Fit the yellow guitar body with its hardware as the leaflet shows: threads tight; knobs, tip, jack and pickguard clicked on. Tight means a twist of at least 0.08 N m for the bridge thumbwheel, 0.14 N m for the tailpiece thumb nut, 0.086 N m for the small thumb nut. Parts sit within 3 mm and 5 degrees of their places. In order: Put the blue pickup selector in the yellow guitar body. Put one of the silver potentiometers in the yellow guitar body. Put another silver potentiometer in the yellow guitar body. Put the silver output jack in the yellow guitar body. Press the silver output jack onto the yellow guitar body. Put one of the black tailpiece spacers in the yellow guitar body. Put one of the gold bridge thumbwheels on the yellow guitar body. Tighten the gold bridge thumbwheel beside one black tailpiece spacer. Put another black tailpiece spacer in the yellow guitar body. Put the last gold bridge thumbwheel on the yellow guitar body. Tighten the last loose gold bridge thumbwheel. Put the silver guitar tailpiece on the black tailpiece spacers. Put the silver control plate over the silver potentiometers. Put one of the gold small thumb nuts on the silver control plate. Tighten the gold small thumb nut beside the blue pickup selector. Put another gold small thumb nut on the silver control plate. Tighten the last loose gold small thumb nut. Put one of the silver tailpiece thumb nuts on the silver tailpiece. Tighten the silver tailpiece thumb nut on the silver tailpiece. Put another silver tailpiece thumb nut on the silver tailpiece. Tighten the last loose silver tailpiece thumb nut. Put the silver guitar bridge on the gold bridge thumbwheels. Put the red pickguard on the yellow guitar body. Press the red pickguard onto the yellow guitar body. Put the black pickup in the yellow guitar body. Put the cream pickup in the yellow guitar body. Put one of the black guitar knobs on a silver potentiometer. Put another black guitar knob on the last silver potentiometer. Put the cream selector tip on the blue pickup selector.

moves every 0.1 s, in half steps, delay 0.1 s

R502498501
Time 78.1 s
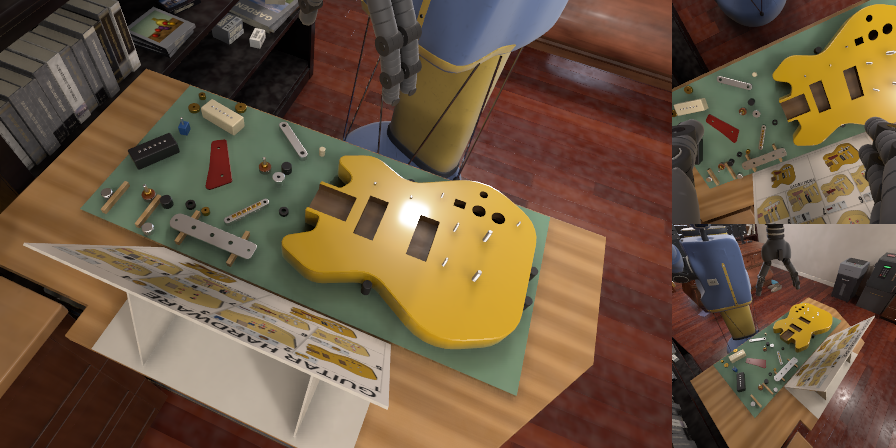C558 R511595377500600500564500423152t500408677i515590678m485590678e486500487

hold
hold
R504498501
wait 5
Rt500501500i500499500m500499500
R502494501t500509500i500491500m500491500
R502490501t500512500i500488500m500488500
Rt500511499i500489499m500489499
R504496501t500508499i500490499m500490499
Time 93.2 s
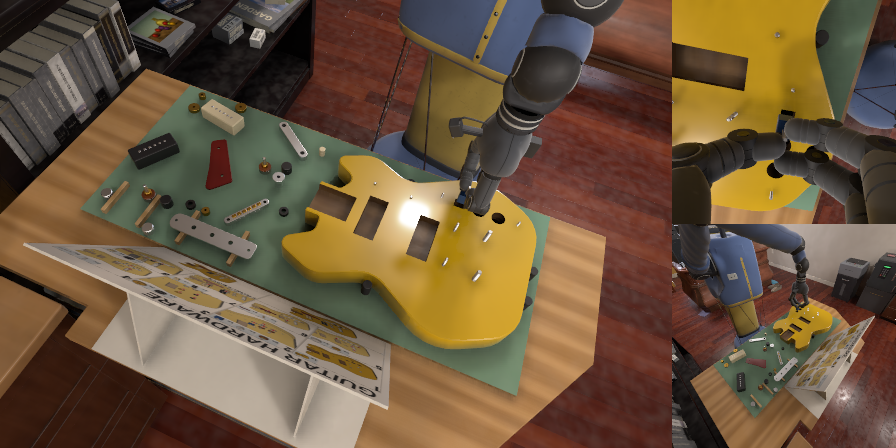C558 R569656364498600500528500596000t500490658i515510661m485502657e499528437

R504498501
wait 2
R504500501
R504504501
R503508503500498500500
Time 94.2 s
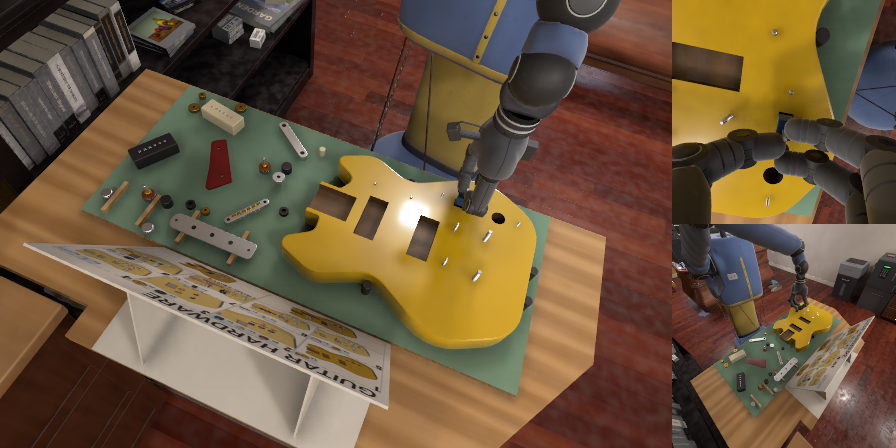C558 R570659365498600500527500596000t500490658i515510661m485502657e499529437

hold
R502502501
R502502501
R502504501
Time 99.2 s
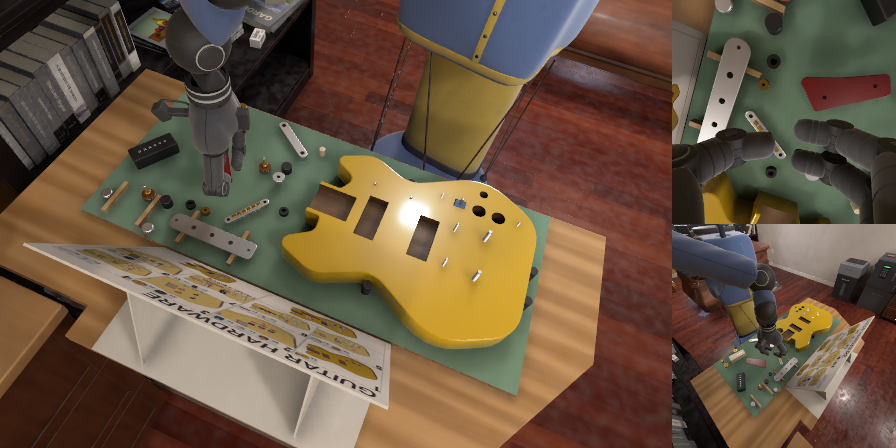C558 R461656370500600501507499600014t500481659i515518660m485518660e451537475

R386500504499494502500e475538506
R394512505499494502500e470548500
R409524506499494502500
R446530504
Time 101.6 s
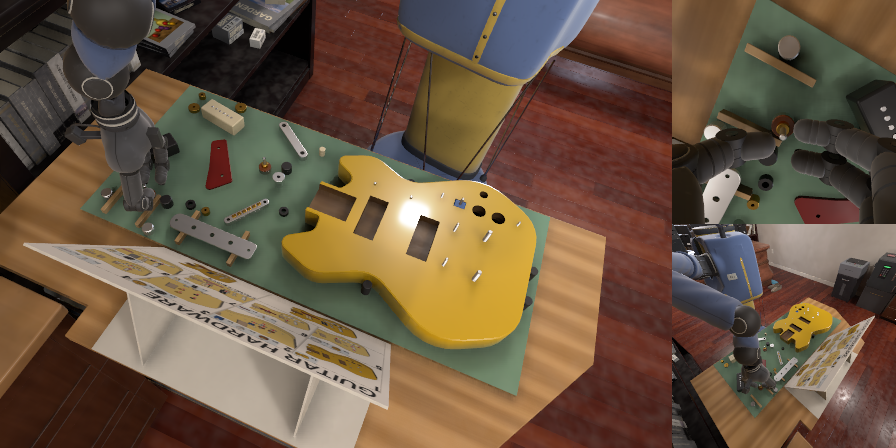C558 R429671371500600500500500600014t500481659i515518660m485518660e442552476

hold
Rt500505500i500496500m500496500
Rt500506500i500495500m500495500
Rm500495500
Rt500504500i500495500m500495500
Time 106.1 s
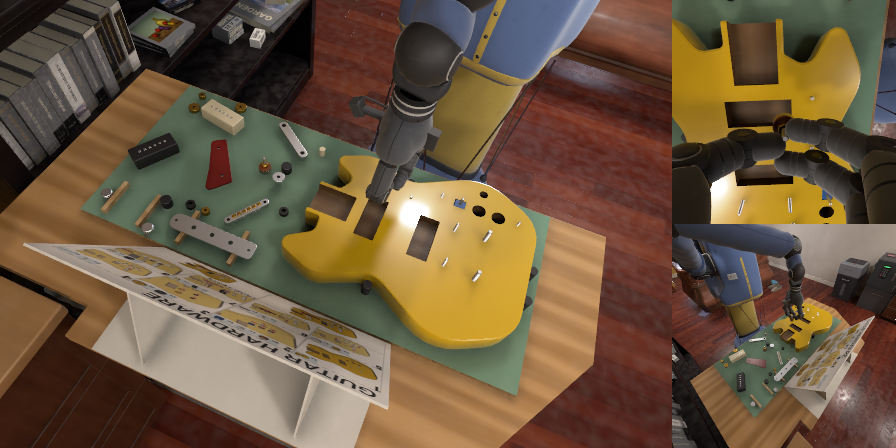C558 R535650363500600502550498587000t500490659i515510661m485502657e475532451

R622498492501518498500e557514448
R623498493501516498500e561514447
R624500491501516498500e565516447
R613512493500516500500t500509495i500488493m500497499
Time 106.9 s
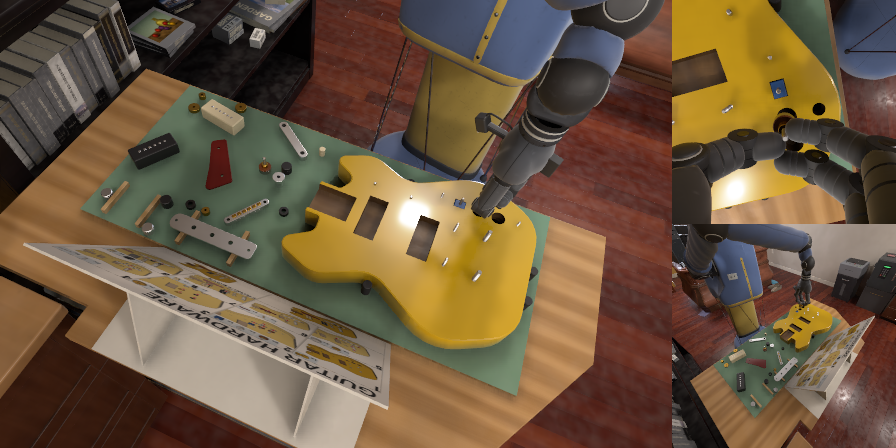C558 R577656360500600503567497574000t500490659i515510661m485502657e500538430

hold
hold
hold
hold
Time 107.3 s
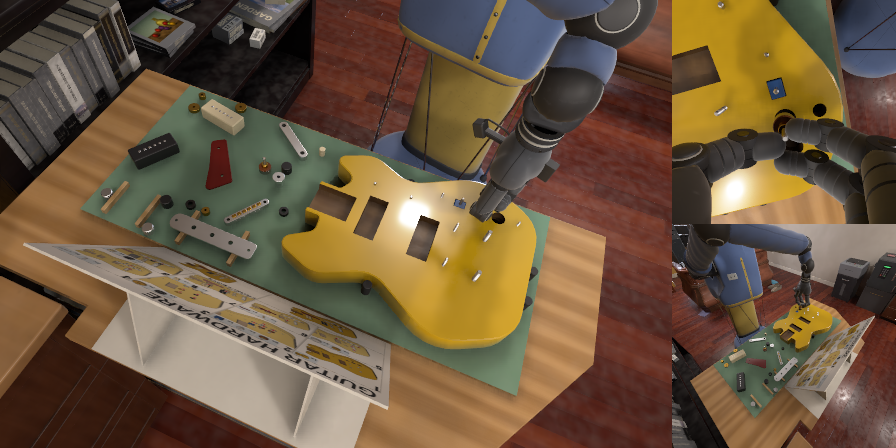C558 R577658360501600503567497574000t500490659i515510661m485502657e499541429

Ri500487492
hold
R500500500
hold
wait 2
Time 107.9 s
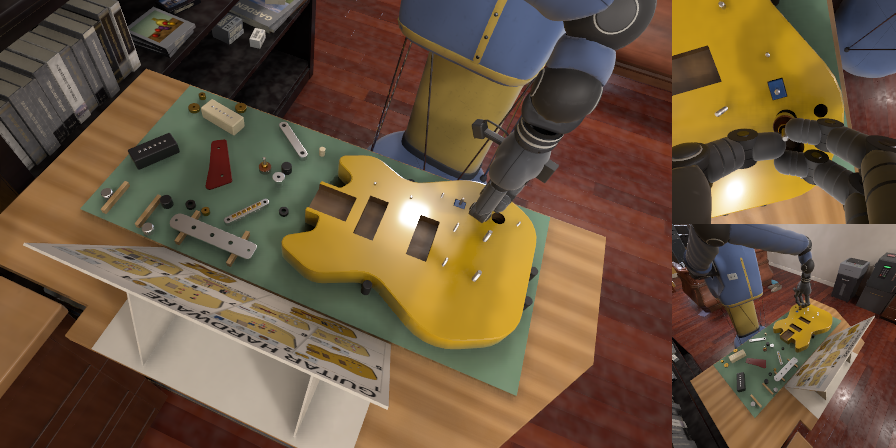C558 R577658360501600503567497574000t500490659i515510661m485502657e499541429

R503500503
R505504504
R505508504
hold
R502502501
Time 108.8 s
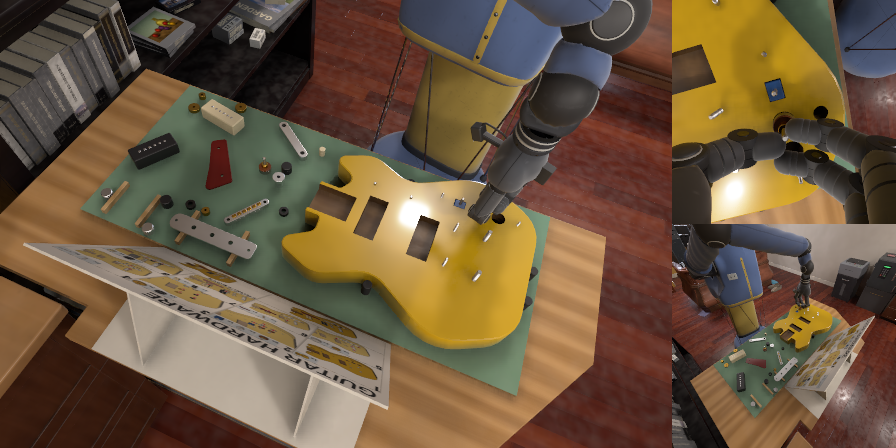C558 R577660360501600503567497574000t500490659i515510661m485502657e499542428

R502508501
R502508501
R503508503
R503510503
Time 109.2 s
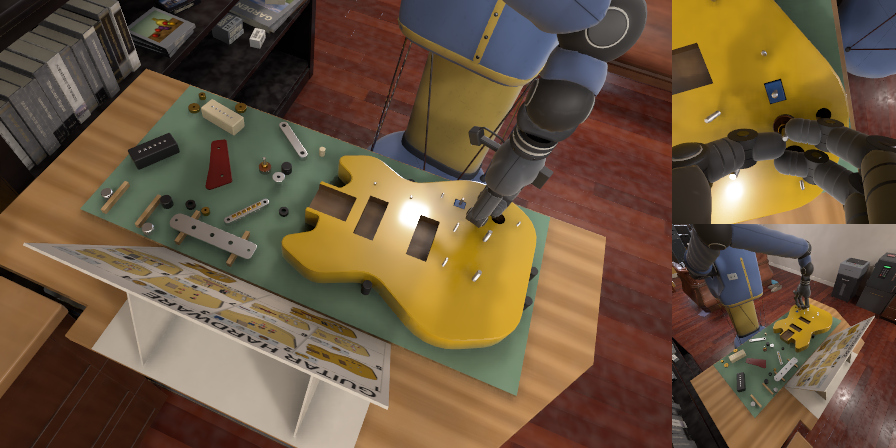C558 R577662360501600503567497574000t500490659i515510661m485502657e499543428

R502510501
R502508501
R502508501
R502508501
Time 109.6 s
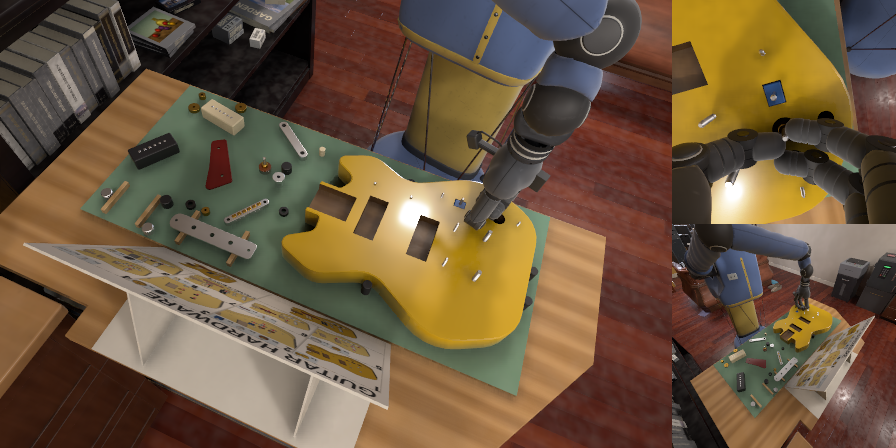C558 R577665360501600503567497574000t500490659i515510661m485502657e498545427

hold
R502498501
hold
hold
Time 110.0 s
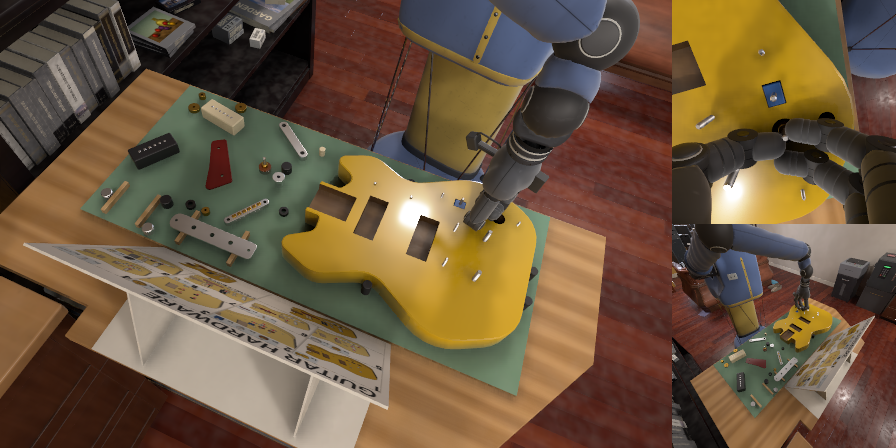C558 R577665360501600503567497574000t500490659i515510661m485502657e498545427

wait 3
Rt500506497i500490494m500498499
Rt500502499i500497498m500499499
Rt500499500i500501500m500501500
R502496501t500497500i500503500m500502500
R502494501t500496500i500504500m500504500
R504488501t500495500i500505500m500506500
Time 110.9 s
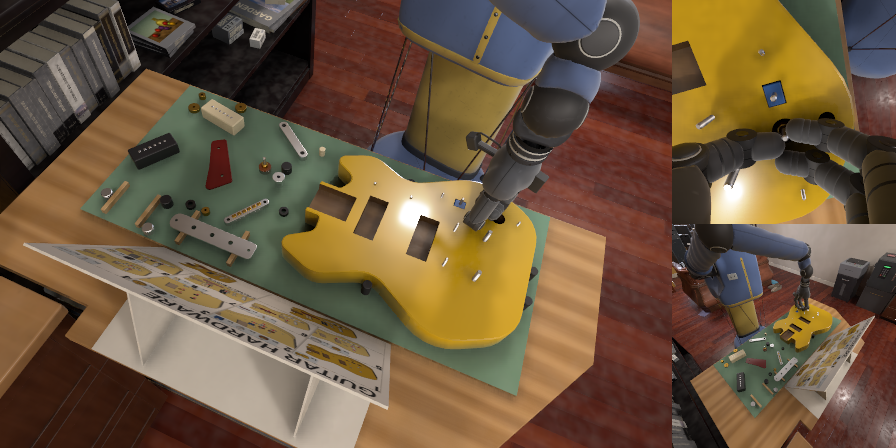C558 R577665360501600503567497574000t500489659i515511661m485503658e498545427

R504476501t500493500i500506500m500512502
R499466502m500511502
R483466507499498502500
R464474513499494502500m500504501
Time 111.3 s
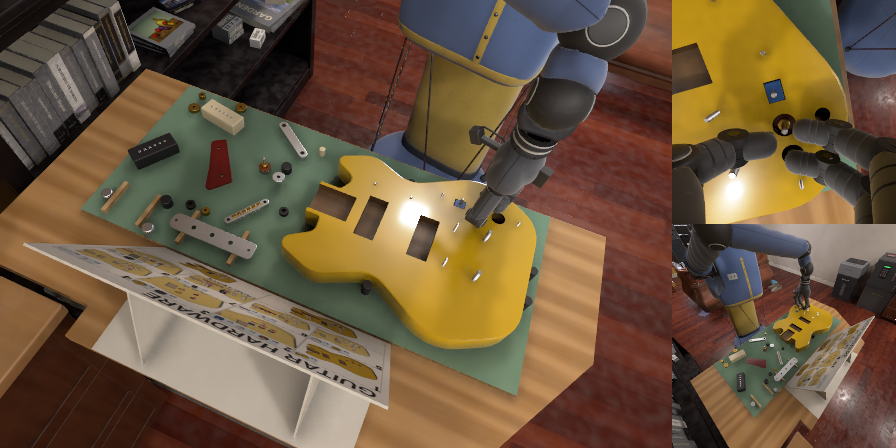C558 R577661360501600503567497574012t500481659i515518661m485514659e498543428

R433482521500490500500
R407490529500486500500i500500499
R393494532498484499500e420488559
R393498534498484499500e423488562
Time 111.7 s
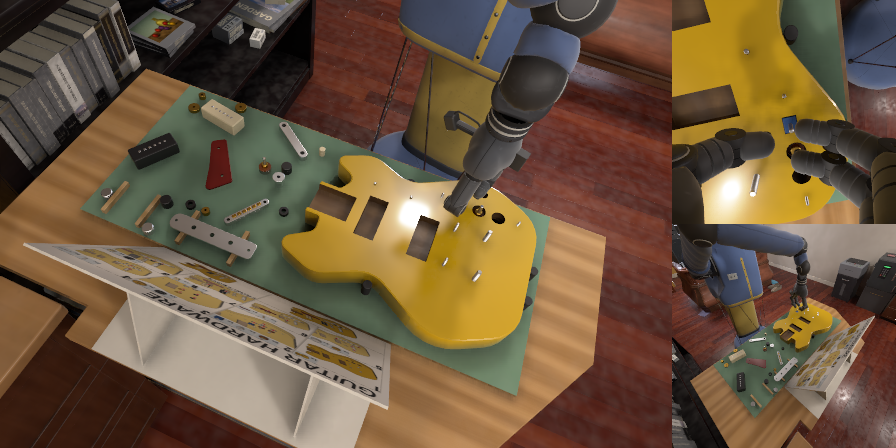C558 R564657364501600502562498578015t500480659i515518660m485518660e488540436

R391498534500484500500e427490563
R391498534500482500500
R391498532499482502500
R389498533499484502500
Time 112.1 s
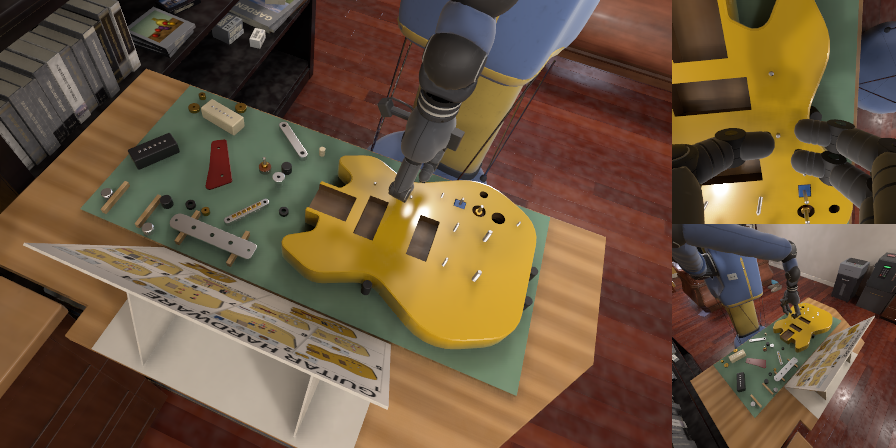C558 R541657371501600501552498586016t500480659i515518660m485518660e472537450

R391498534499484502500e443496565
R391496534499484502500e447494566
R395496533499484502500e450498565
R391498534499484502500e451502566
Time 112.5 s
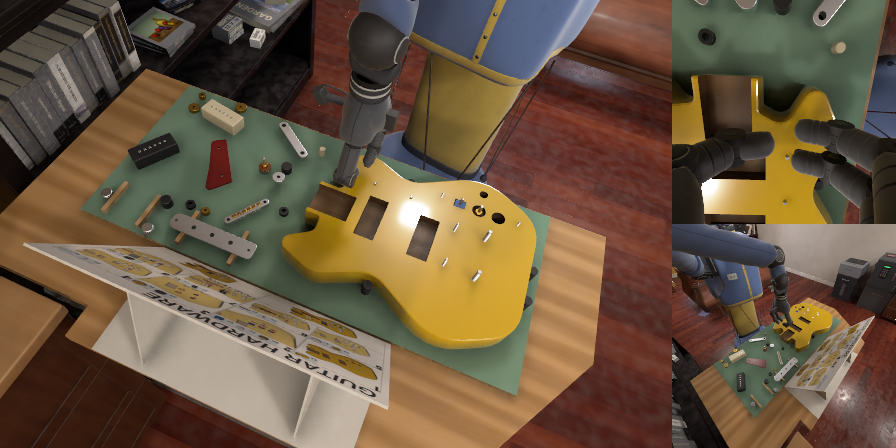C558 R517657378501600500541499591016t500480659i515518660m485518660e459536465

R389500533499484502500e453502566
R391500532499484502500e458504564
R400506531499484502500
R417516526499486502500
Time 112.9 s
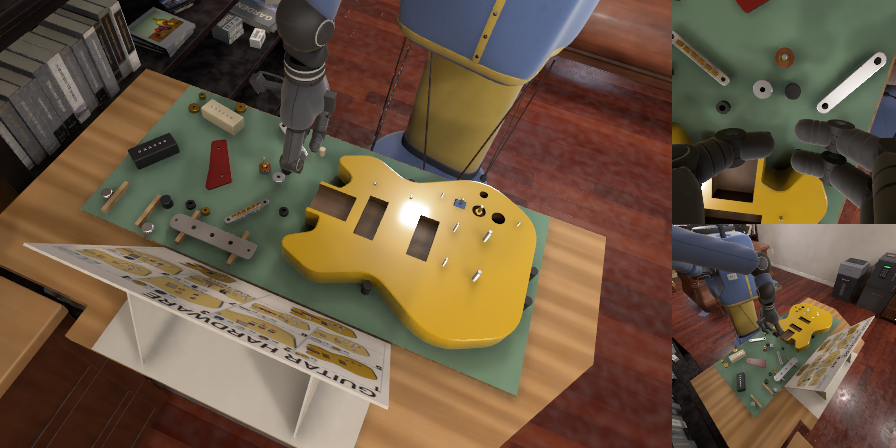C558 R493657385501600500529500596016t500480659i515518660m485518660e449536479

R445526517501490503500
R474530508501494503500
R495518502
R502504501
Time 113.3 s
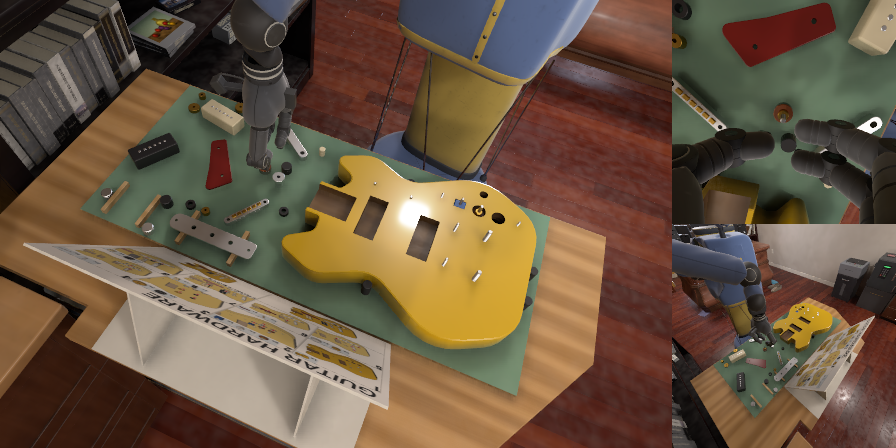C558 R480663388500600500522500598016t500480659i515518660m485518660e443540485

hold
hold
hold
hold
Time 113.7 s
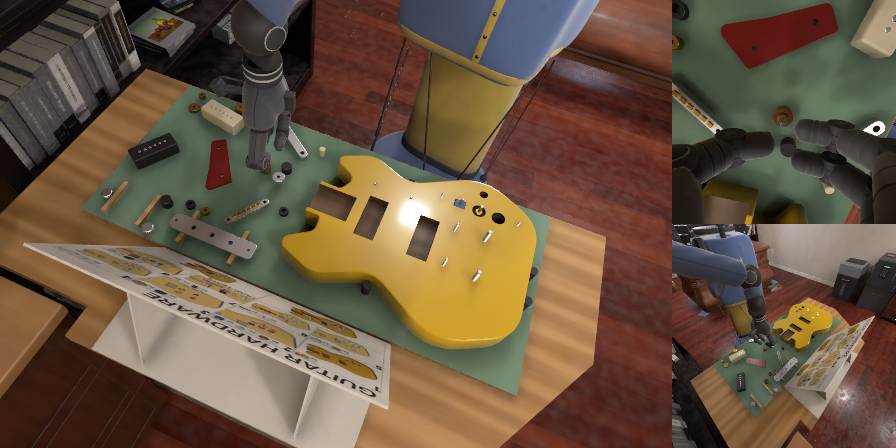C558 R480664389500600500522500598016t500480659i515518660m485518660e443540485

hold
R504496499
hold
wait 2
R501512503
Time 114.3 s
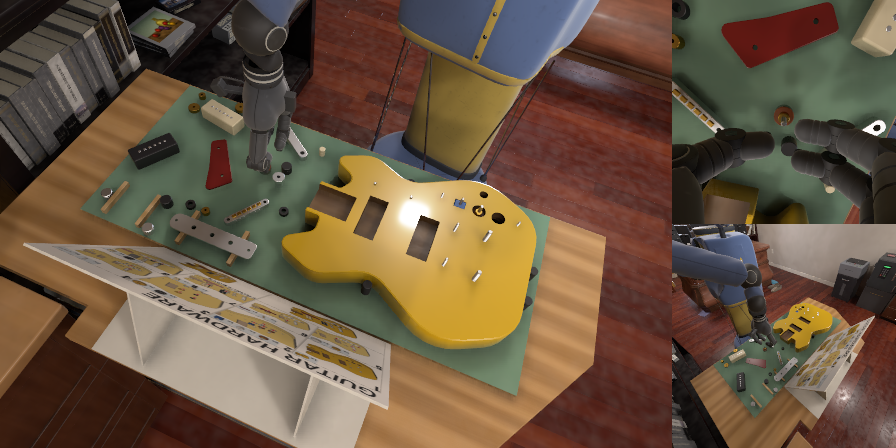C558 R480663388500600500522500598016t500480659i515518660m485518660e443540485

R499526504
R499534502e493520491
R502530501e494516492
R504516501
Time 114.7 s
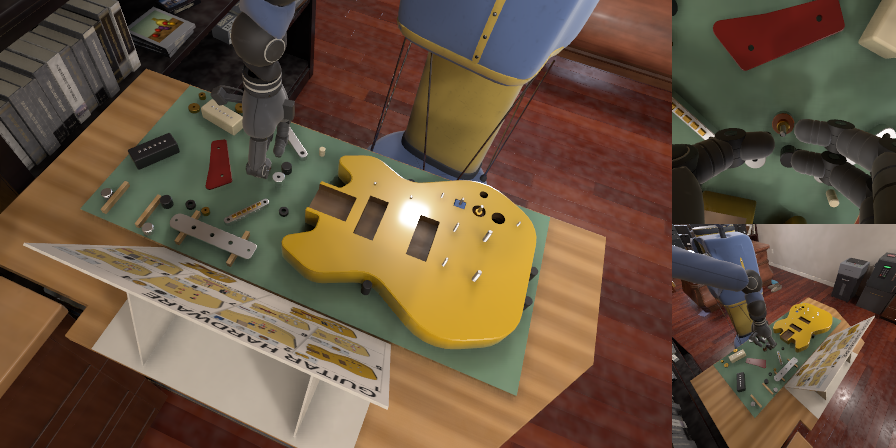C558 R479669389500600500522500598016t500480659i515518660m485518660e443542484

hold
hold
hold
R503498499500498500500t500505499i500496500m500496500
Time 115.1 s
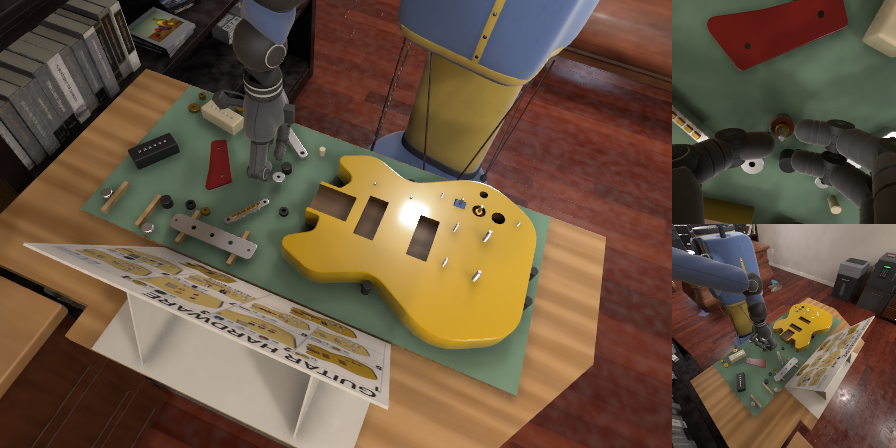C558 R480671389500600500522500598016t500480659i515518660m485518660e442543483

Rt500506499i500495500m500495500
Rt500505500m500495500
Rt500503500i500495500m500495500
Rt500503500i500495500m500495500
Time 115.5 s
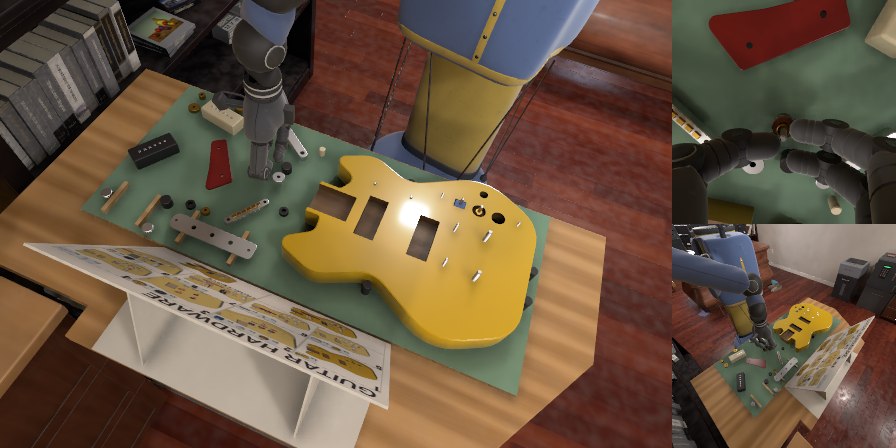C558 R480671389500600500521500598005t500486659i515514660m485513660e442543483

Rt500504500i500495500m500495500
Rt500504500i500495500m500496500
Rt500499500i500499500m500500499
Rt500502498i500497498m500498499
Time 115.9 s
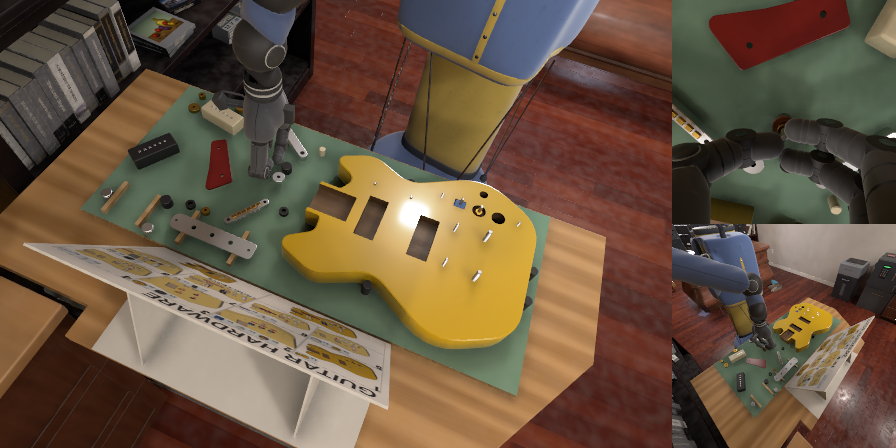C558 R480671389500600500521500598000t500489659i515510661m485507660e442543483

Rt500506495i500494496m500496497
Rt500509494i500493495m500493496
Rm500495497
R504494501t500509494i500491495m500496498
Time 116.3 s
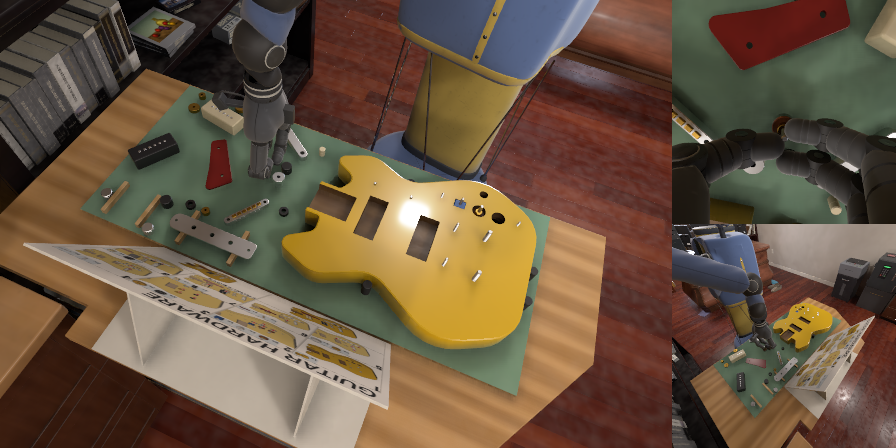C558 R480671389500600500521500598000t500489658i515510660m485503657e442543483

R504492501t500509495m500497499
R503486499i500490495
R503480499
R502474501
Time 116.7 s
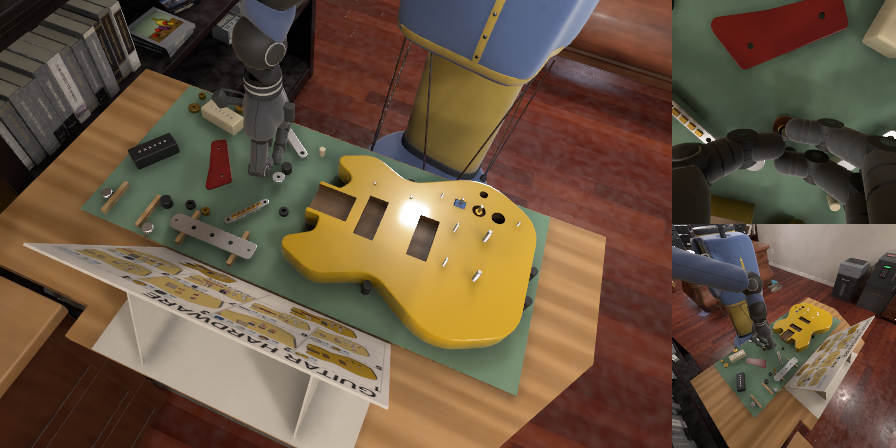C558 R480669388500600500521500598000t500489658i515510660m485502657e443543484

R504474501
R504482501
R502492501
hold
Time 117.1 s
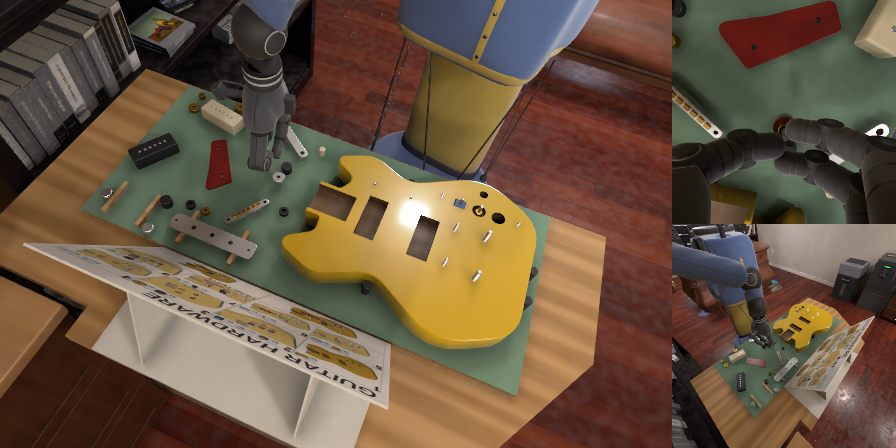C558 R480665389500600500521500598000t500490658i515510660m485502657e443541485

hold
R504472501
R509444499
R535424491e523462500
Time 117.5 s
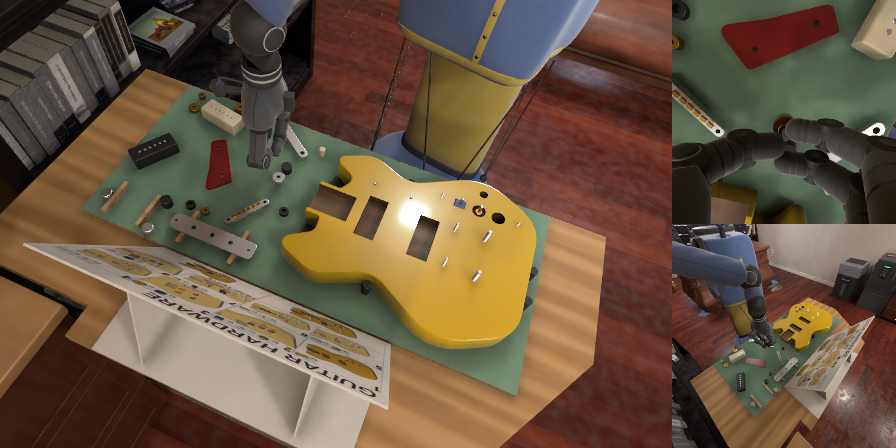C558 R480662389500600500521500598000t500490658i515510660m485502657e443540485

R565426483e537460479
R595450472502498501500e544470454
R611482467502496501500e547488434
R621498464503494499500e549496426
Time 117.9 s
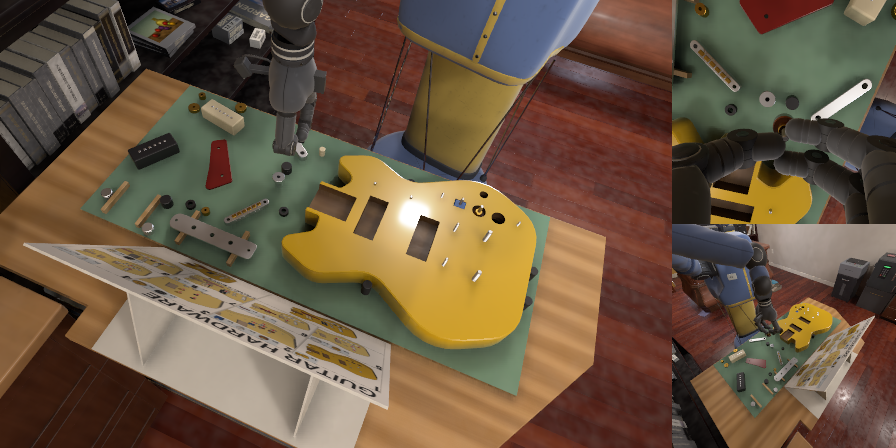C558 R494650384500600500520500598000t500490658i515510660m485502657e450532482

R620500466e551500427
R620496466500496500500i500489494e555500428
R622496467500496500500e560500426
R622496467500496500500e563502429
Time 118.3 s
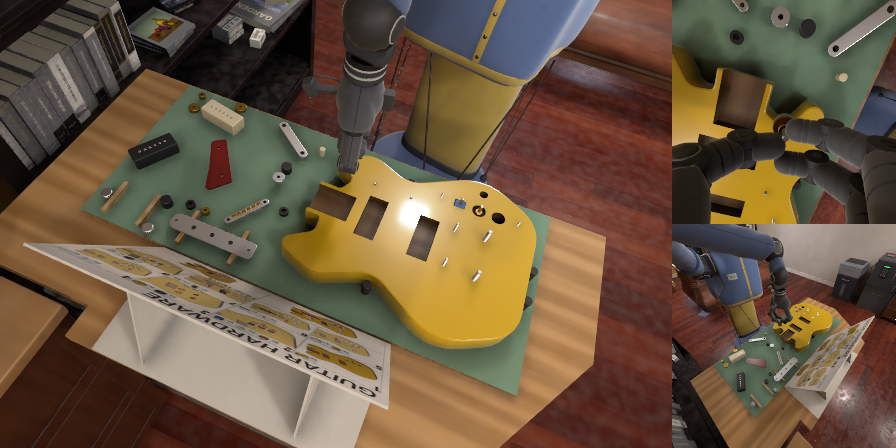C558 R519650377499600501517499599000t500490658i515510660m485502657e462530466

R622496467500496500500e565504430
R620498466501496498500e569506431
R620498466501496498500
R622498467500496500500
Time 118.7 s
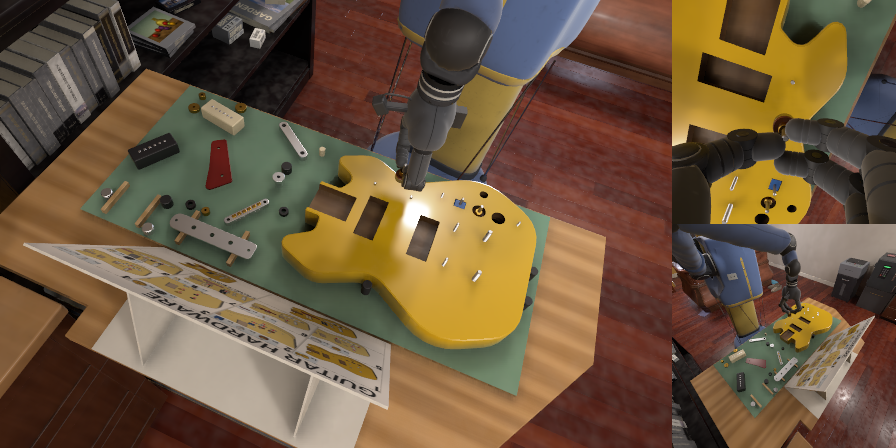C558 R544650370499600502514498599000t500490658i515510660m485502657e477529451

R622498467500496500500
R620498466e587508439
R620500466500496500500
R612508470500496500500
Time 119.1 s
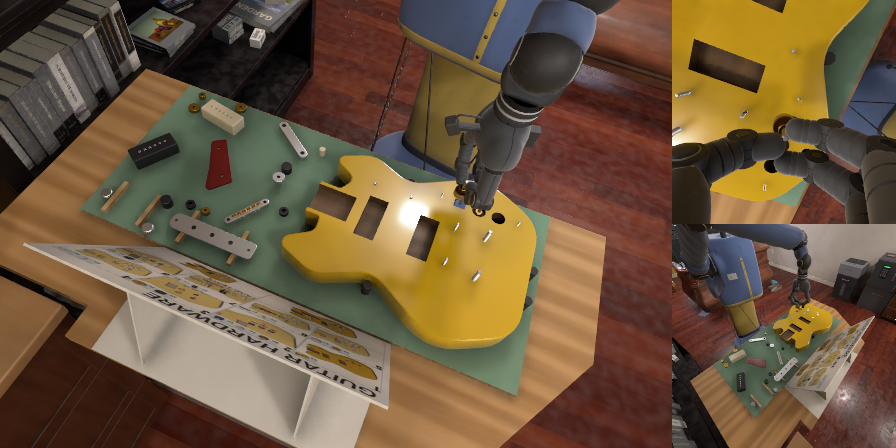C558 R569650362499600503512497599000t500490658i515510660m485502657e495530438

R596522474
R558532485500498500500
R526534492
R504522499
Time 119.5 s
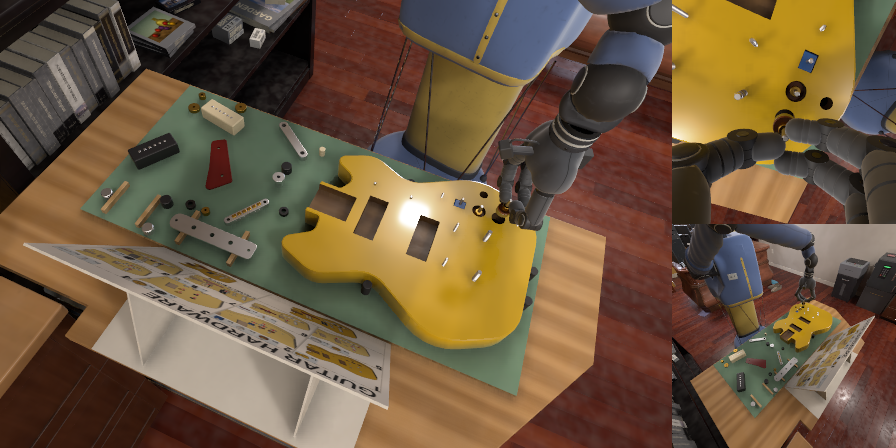C558 R586655358498600504510496599000t500490658i515510660m485502657e511534428

hold
hold
hold
hold
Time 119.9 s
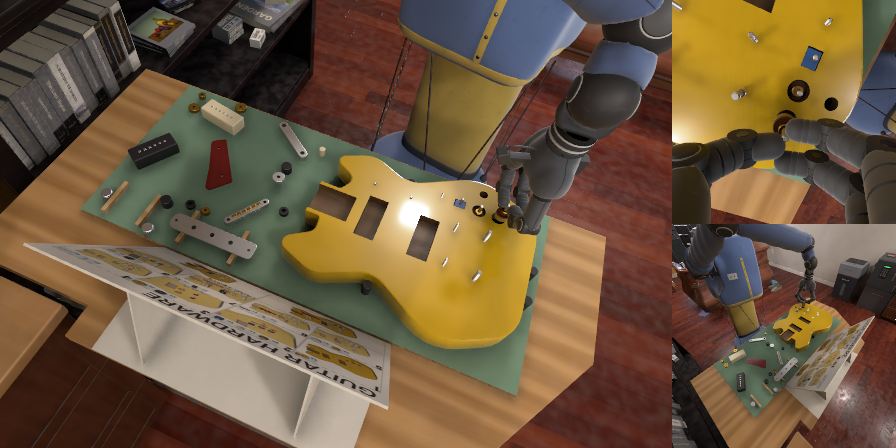C558 R586657357498600503510497599000t500490658i515510660m485502657e511536426

hold
hold
R501498503
hold
R501498503
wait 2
R501500503
R501504504
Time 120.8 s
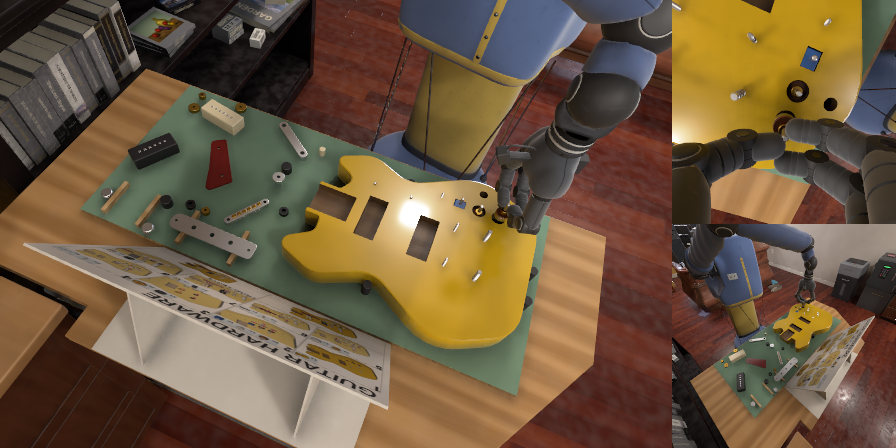C558 R586657358498600503510497599000t500490658i515510660m485502657e511536427

R501508504
R501506503
R502504501
R504502501
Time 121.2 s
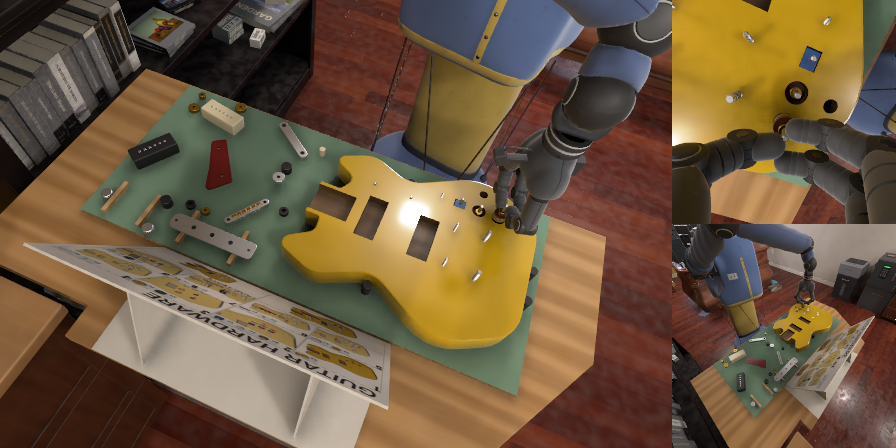C558 R586659358498600503510497599000t500490658i515510660m485502657e510537426

R504502501
R502502501
R501504503
R501506503
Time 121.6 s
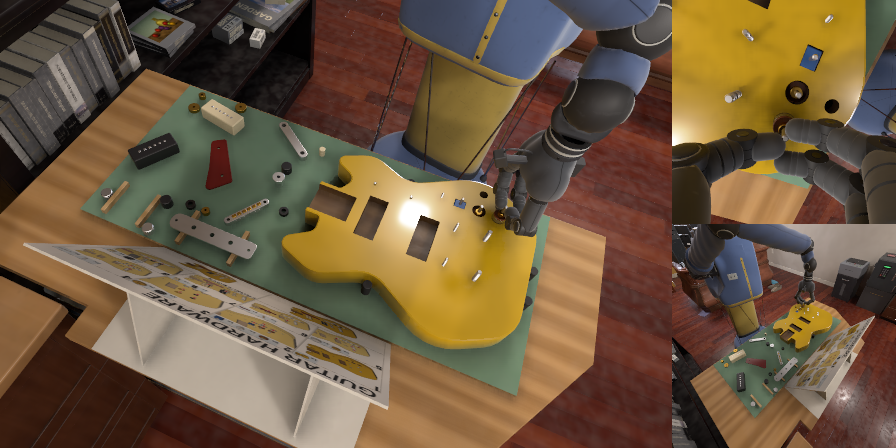C558 R586660358498600503510497599000t500490658i515510660m485502657e510538426

R502508501
R502508501t500509495i500488493
R502508501
R501508503
